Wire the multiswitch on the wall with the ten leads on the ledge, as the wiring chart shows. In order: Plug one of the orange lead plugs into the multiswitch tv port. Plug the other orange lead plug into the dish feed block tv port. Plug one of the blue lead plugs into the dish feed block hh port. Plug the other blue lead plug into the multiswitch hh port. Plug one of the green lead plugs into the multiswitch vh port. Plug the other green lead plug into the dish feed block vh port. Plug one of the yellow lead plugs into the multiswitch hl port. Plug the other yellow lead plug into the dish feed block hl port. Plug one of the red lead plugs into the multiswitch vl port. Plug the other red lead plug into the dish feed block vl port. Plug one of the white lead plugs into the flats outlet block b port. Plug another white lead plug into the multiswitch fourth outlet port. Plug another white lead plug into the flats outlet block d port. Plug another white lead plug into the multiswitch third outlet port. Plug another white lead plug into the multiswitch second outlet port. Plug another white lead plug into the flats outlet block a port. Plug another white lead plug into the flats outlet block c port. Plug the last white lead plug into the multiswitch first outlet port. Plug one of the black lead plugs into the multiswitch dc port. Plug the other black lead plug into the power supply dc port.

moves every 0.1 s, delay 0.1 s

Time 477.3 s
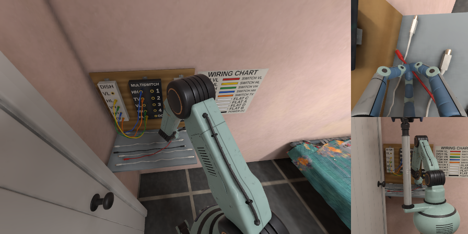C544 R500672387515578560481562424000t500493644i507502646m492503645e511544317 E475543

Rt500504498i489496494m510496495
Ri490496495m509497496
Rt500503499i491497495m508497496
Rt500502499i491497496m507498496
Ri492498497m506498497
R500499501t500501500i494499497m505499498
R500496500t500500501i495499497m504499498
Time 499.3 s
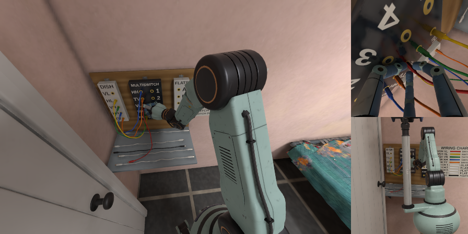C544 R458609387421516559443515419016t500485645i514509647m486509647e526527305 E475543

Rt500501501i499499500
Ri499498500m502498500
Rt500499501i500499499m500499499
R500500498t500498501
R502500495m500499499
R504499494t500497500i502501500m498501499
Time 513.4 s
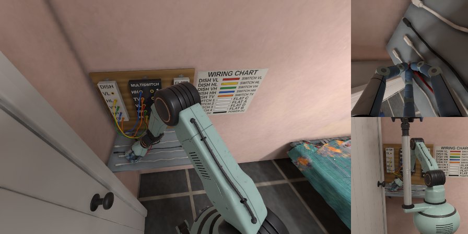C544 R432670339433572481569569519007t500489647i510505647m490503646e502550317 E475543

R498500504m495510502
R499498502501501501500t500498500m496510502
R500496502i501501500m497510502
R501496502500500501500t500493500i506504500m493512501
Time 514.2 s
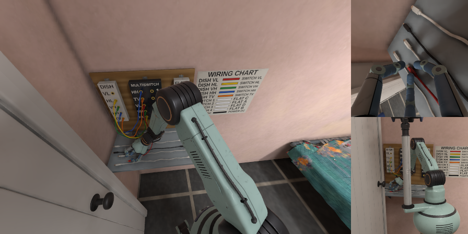C544 R432668341432570480568571519027t500480647i517510647m480514647e503550317 E475543

Rm498503501
Rm499502501
Rm500501501
R500500500t500501500i499499500m502498501
R500499499m503497500
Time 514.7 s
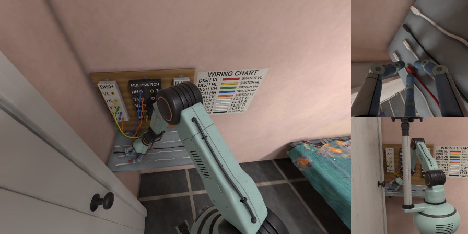C544 R432668341431570480567571519027t500480647i518510647m480514647e503550317 E475543

R500499497t500503500i497498500m504496500
R500500494501499499500m505496500
R501502491501499498500t500504499i494497498m505496498
R501504492t500509496i488493494m511493494
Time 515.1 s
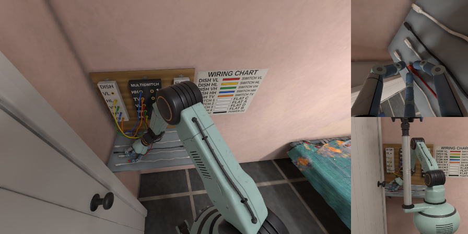C544 R433668339433571480568570520019t500483646i515508647m484509647e503548316 E475543

R501506495501500499500t500500501i500501500m501499500
R500506497t500498501i503502501
R500505498
R500503500
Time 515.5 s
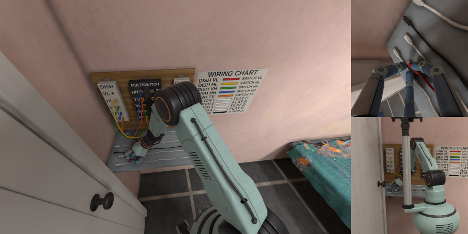C544 R433670337433572481569570520016t500484646i513508646m486508646e502549316 E475543

hold
hold
Rm501499500
Rt500506498i493496497m508496496
R500501500t500501500i499500500m501499500
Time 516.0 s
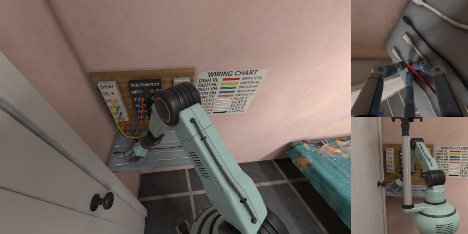C544 R433671338433572481569570520015t500484646i513508646m487507646e502549316 E475543

Rt500507497i491495496m509495495
Rt500498501i502501502m498501502
Rt500505498i494496497m506497497
Rt500509496i488493493m513493493
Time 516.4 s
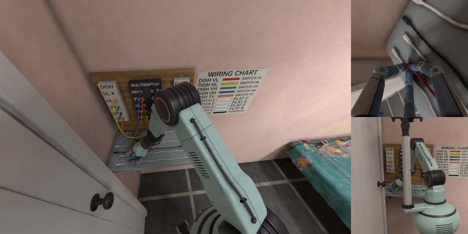C544 R433671338433572481569570520008t500487645i510506645m490505645e502550316 E475543

Rt500518490i478488484m522487484
R500501500t500517490i476488482m525487481
Rt500510493i480492486m521491485
Rt500503498i487497493m514496492
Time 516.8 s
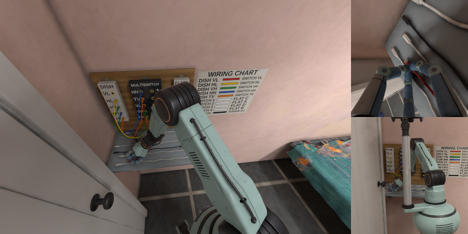C544 R433671338433572481569570520000t500495642i510501644m491502645e502550317 E475543

Rt500497501i494501498m506500497
Rt500493503i500505501m501503500
hold
hold
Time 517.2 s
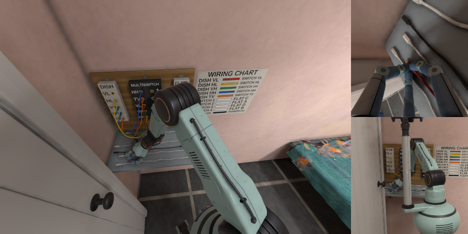C544 R433671338433572481569570520005t500489644i510504645m491504645e502550317 E475543

Rt500507497i489496494m511495494
Rt500516492i480490486m520489486
R499500501t500520488i474487480m526486480
R499500503t500514491i476489482m524489481
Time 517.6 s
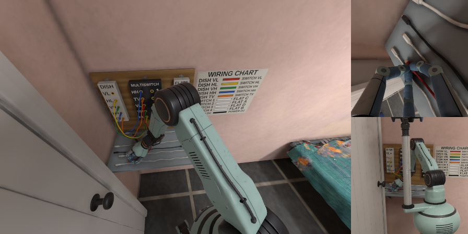C544 R433671338433572481569570520000t500495642i510502644m491502644e502550317 E475543

R499500505t500506496i483494489m518494488
R499499506t500500499i489498494m511497494
R499499504t500499500i491499496m509499495
R499498501t500494502i498503499m502503499
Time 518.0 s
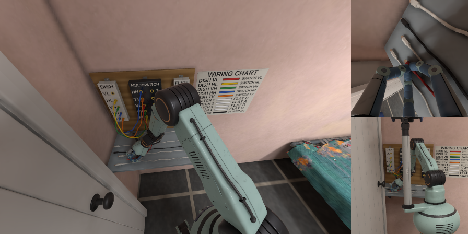C544 R432671340433572481569570520001t500493642i510502644m490502644e502550317 E475543

R500497500t500489504i505507502m495507502
R502497500t500488504i507507503m493508503
R502498501i507506503
Ri504503501m496503501
